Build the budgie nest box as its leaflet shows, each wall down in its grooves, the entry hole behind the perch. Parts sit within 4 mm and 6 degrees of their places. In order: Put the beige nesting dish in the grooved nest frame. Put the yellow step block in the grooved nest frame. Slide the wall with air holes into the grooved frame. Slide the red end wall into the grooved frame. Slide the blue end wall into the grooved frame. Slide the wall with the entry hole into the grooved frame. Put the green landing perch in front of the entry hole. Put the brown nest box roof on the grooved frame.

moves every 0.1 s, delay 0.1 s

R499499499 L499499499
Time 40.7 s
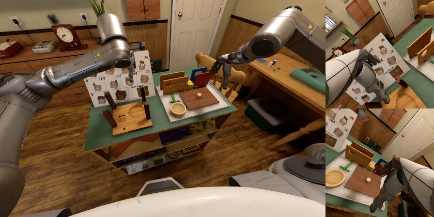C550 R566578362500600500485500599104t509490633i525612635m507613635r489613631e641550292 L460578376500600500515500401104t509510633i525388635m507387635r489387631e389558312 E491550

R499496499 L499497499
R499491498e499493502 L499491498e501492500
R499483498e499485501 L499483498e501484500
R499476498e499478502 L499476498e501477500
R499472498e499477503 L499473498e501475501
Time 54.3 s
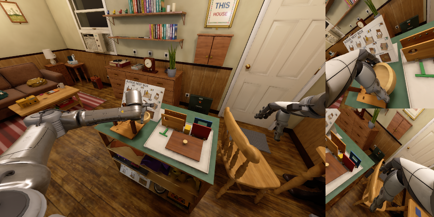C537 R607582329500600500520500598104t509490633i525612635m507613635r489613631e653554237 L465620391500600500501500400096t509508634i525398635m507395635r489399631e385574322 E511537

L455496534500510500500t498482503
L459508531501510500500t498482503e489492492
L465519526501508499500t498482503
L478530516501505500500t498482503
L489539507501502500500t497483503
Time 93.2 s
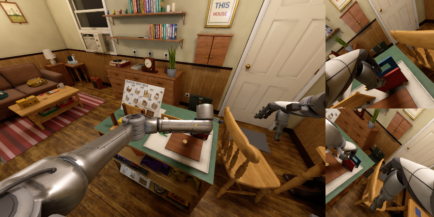C537 R606582329500600500520500598104t509490633i525612635m507613635r489613631e653554237 L566632379504600508461509408010t515468634i517431636m507453580r489457571e466590333 E511537

L500512500
L499506500
hold
hold
L499499499
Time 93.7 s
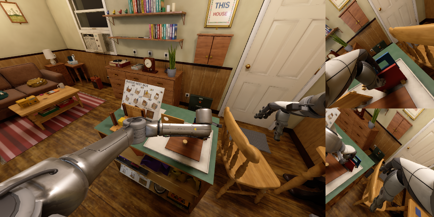C537 R606582329500600500520500598104t509490633i525612635m507613635r489613631e653554237 L566637380504600509461510408010t515468634i517431636m507453580r489457571e466593332 E511537

Lt500498500i500502500
Lt501494500i500506500
hold
Lt501495500i501506500
Lt501495500i501506500
Lt501495500i501506500
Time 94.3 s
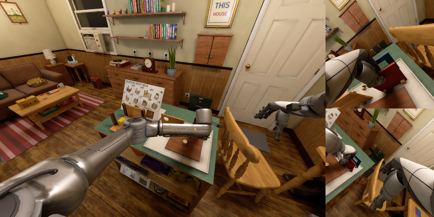C537 R606582329500600500520500598104t509490633i525612635m507613635r489613631e653554237 L566638380504600509461510408001t516462634i517437636m507453580r489457571e466593332 E511537

Lt501495500i501506500
Lt500499499i500504499
Lt501490496i502512495m500500499r500500499
Lt502480492i504521490m500500497r500500497
L499498499t503471488i505525487m500500496
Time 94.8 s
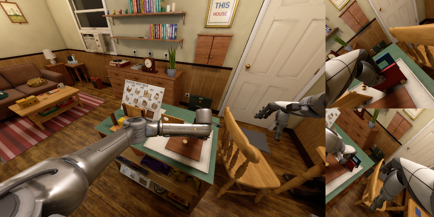C537 R606582329500600500520500598104t509490633i525612635m507613635r489613631e653554237 L566638380504600509461510408000t517460634i518443636m507453579r489457571e466593332 E511537

L499493498t503472488r500500497e501494502
L498487498t503473489m500500497r500500497
L498480499t503474489m500500497r500500497
L499476499t503474489m500500497r500500497
L499478498t503474488m500500497r500499497
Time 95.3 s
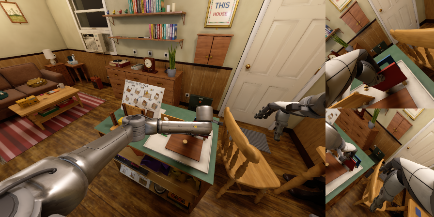C537 R606582329500600500520500598104t509490633i525612635m507613635r489613631e653554237 L566632379504600509461510408000t517458634i518443635m507453574r489456566e466590333 E511537

L498484498t503474488m500500497r500499497
L498491499t503474488m500500497r500499497
Lt503475489m500500497
Lt503475489m500499497r500499498
Lt503474489
Lt503474489m500499499r500499499
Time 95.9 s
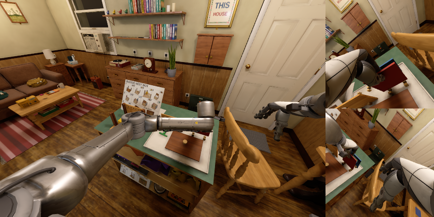C537 R606582329500600500520500598104t509490633i525612635m507613635r489613631e653554237 L566627379504600509461510408000t517458634i518442635m507452569r489455561e466587334 E511537

Lt503474489r500499499
L498498499t503474489
Lt503474489
Lt503474489
Lt503474489
Lt503474489
Lt503474489
L493497499500498500500t503474489
L484493499500496500500t503474489
L470488499500493500500t503474489e481499505
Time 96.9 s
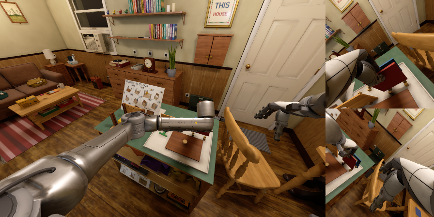C537 R606582329500600500520500598104t509490633i525612635m507613635r489613631e653554237 L565626379504600509462510408000t517458634i518442635m507452568r489454560e465587335 E511537

L457483499500489500500t503474489e471498506
L447480499500486500500t503474489e467499506
L443479498499485501500t503474489e465499504
L442479498499485501500t503474489e466498503
L442478499499485501500t503474489e467497502
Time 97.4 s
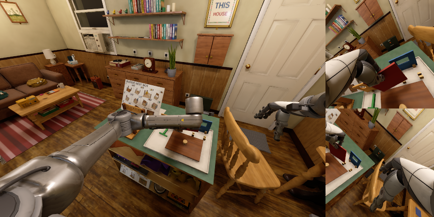C537 R606582329500600500520500598104t509490633i525612635m507613635r489613631e653554237 L542617379502599510482510402000t517458634i518442635m507452568r489454560e448587337 E511537

L442478499499485501500t503474489e468497501
L442479499499485502500t503474489e469495500
L442479499499485502500t503474489e468490500
L442478500499485502500t503474489e461473503
L441479502499485501500t503474489e456453505
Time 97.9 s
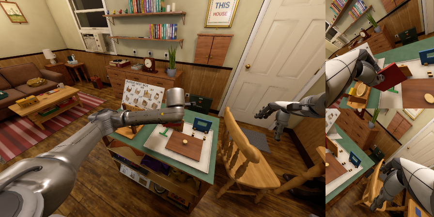C537 R607582329500600500520500598104t509490633i525612635m507613635r489613631e653554237 L511606379500600510510510401000t517458634i518442635m507452568r489454560e429585337 E511537

L440481505499484501500t503474489e453443502
L440483509499484501500t503474489e456440497
L442485514499484501500t503474489e460441492
Re500502503 L442488518499483501500t503474489e466442489
L443490521499483501500t503474489e471457487
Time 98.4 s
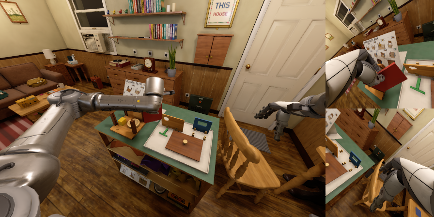C537 R607582329500600500520500598104t509490633i525612635m507613635r489613631e654554237 L480597383496600509537510408000t517458634i518442635m507452568r489454560e404558336 E511537

L444492525499483500500t503474489e479479488
L446496529499484500500t503474489e483493490
L447498531500484500500t502474489
L448498532500484501500t502474489
L449498532500485501500t502474489
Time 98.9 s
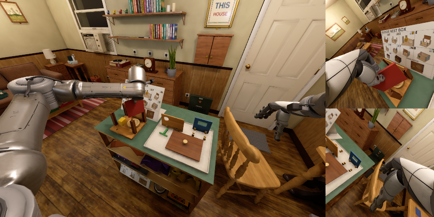C537 R607582329500600500520500598104t509490633i525612635m507613635r489613631e654554237 L450594398494600505564508424000t517458634i518442635m507452568r489454560e392545330 E511537

L450499532501485501500t502474489e500500500
L449500532501484501500t502474489
L449499532501484501500t502474489
L451500531501485501500t502474489
L454500529501486501500t502474489
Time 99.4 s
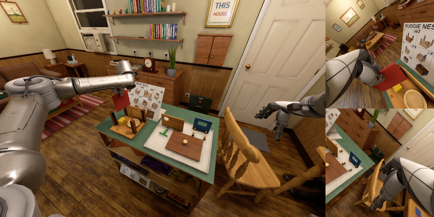C537 R607582329500600500520500598104t509490633i525612635m507613635r489613631e654554237 L422594416492600502584508446000t517458634i518442635m507452568r489454560e392546330 E511537

L465504522501489501500t502474489e516504509
L482510511t502474489
L495510503501499501500t502474489
L499506499t502474489
Lt502474489
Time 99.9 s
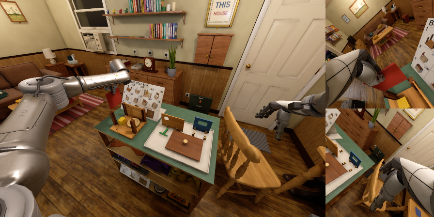C537 R607581328500600500520500598104t509490633i525612635m507613635r489613631e654553237 L407597425492600500591508460000t517458634i518442635m507452568r489454560e397547332 E511537

Lt502474489
Lt502474489
Lt502474489
Lt502474489
L501499499t502474489
Lt502474489
Lt502474489
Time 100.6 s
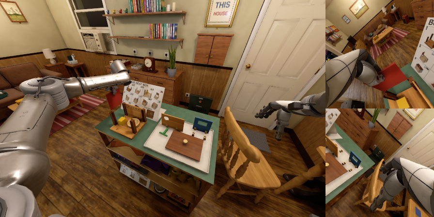C537 R607581329500600500520500598104t509490633i525612635m507613635r489613631e654553237 L408598426491600501591509460000t517458634i518442635m507452568r489454560e397548332 E511537

Lt502474489
Lt502474489
Re500497501 L500499498t502474489
L500502497501499500500t502474489
L500505497t502474489
L500508497t502474489
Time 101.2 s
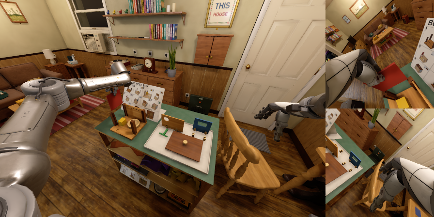C537 R607583329500600500520500598104t509490633i525612635m507613635r489613631e654554237 L408600425491600502591509460000t517458634i518442635m507452568r489454560e397549332 E511537

L500507499t502474489
L499507499t502474489
L499506498t502474489
L500503498t502474489
Lt502474489
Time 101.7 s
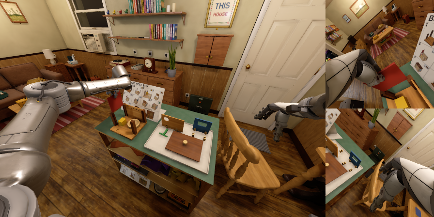C537 R607583329500600500520500598104t509490633i525612635m507613635r489613631e654554237 L408605425491600502591509460000t517458634i518442635m507452568r489454560e396551332 E511537

Lt502474489
Lt502474489
L499501499t502474489
L499509499t502474489
L500518498t502474489
L500527498501501499500t502474489
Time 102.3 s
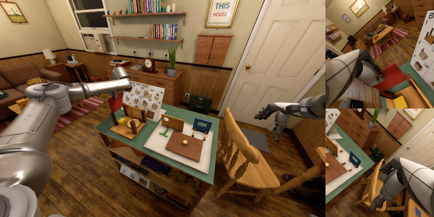C537 R607583329500600500520500598104t509490633i525612635m507613635r489613631e654554237 L408608425491600502591509461000t517458634i518442635m507452568r489454560e397552332 E511537

L500532499t502474489
L499535499t502474489
L499534499t502474489e508517503
L500533499t502474489e508516502
L500530498t502474489e508517502
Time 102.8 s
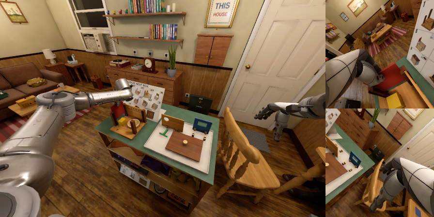C537 R607583329500600500520500598104t509490633i525612635m507613635r489613631e654554237 L408626425492600502591508460000t517458634i518442635m507452568r489454560e398561332 E511537

L500523498t502474489e507514501
L500515498t502474489
Lt502475489i505526487
L500501499t502475489
Lt502474489
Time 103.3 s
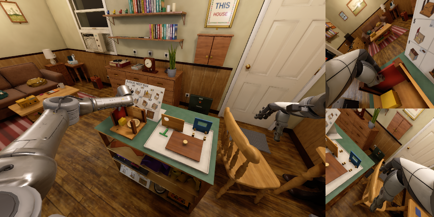C537 R607582329500600500520500598104t509490633i525612635m507613635r489613631e654554237 L408635425492600502591508460000t517458634i518442635m507452568r489454560e399566332 E511537

Lt502474489
Lt502480492i504520491
L500498499t500493498i501507498
Lt500501500i500499500
hold
L499498498t500501500
L499496498i500500499
L499494499t500502499i500498499
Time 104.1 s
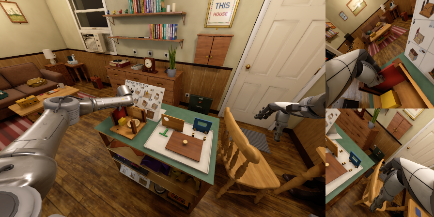C537 R607583329500600500520500598104t509490633i525612635m507613635r489613631e654554237 L408635425492600502591508460000t517460634i517440636m507452568r489454560e399566333 E511537

L500488499t499507499i499492499m500500502r500501503
L500483498t499511500i499489500m500503505r500501506
L499481498t499507500i499492500m500501507r500501507
L500484499m500500504r500501506
L500490499t500499500m500500503r500501505
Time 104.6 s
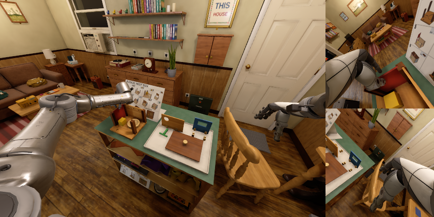C537 R607583329500600500520500598104t509490633i525612635m507613635r489613631e654554237 L408628425492600503591509460011t515469634i517431635m507454573r489455565e398563332 E511537

Lm500500502r500501504
hold
Lm500500502
L500499499m499500502
L504494498500501500500m499500502
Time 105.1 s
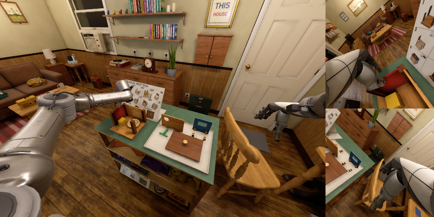C537 R607583329500600500520500598104t509490633i525612635m507613635r489613631e654554237 L408626425492600502591509460011t515469634i517430635m507454577r489456571e398562332 E511537

L512490496500503500500m500500502
L530492492501508500500m500500502e503495503
L546496489500513500500m500499502e506497504
L554497488500515500500e510500506
L558497488500516499500m500499501e512501506
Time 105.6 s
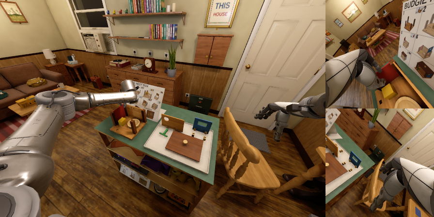C537 R607582329500600500520500598104t509490633i525612635m507613635r489613631e654554237 L423623422492600504584509447011t515468634i517430635m507454579r489456571e398560333 E511537

L558498488500516499500e515503507
L557498487500516500500e517502508
L557498487500515500500e519502508
L557498487499515499500e523502510
L557497488499516499500e523501509
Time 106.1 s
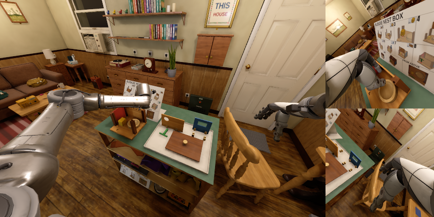C537 R607583329500600500520500598104t509490633i525612635m507613635r489613631e654554237 L455623416493600507565509425011t515468634i517430635m507453580r489456571e405560336 E511537

L557498488500516499500e525502509
L557498488500516499500
L557498487500516500500
L556499487500515500500e530504507
L556498488500515499500e532501507
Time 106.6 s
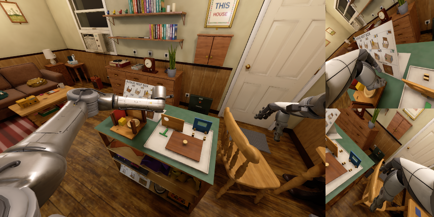C537 R607583329500600500520500598104t509490633i525612635m507613635r489613631e653554237 L487622410495600508540509409011t515468634i517430635m507453580r489456571e418561341 E511537

L556498488500516499500e532501506
L557499487501516499500e534502505
L557498487501516499500
L556498488500516499500
L556499488500516499500e538503501
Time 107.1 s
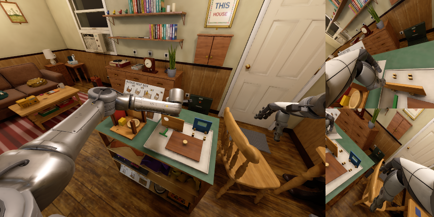C537 R607583329500600500520500598104t509490633i525612635m507613635r489613631e653554237 L518622404498600509512509401011t515468634i517430635m507453580r489456571e436562344 E511537

L556499488500515499500e538499499
L556499488501515499500
L556498488501516499500
L555499488500516499500
L555499488500516499500e544501492
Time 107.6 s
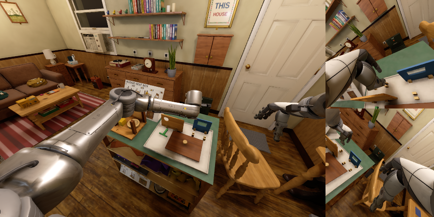C537 R606583329500600500520500598104t509490633i525612635m507613635r489613631e653554237 L550622398500600509482509402011t515468634i517430635m507453580r489456571e456562343 E511537

L552502489501514499500e542501489
L544506491501512499500e536506487
L526511495501508499500e525510490
L509515499
L500511501
